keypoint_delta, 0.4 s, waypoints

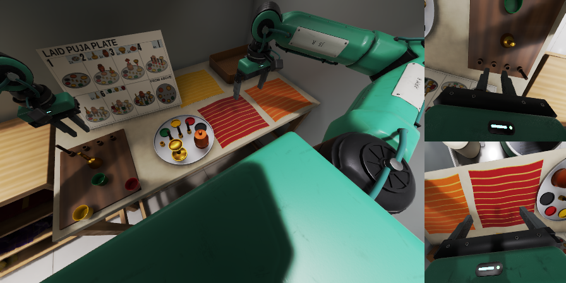R 140 352 459, 0 100 0, -85 0 -53, 110. L -444 378 286, 0 100 0, -85 0 -52, 28. Base. Head -32 57. Camera 1259, 0 84 54, 100 0 0

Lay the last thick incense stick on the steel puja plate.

R500500500 L429504474499501500499501500 B500500500
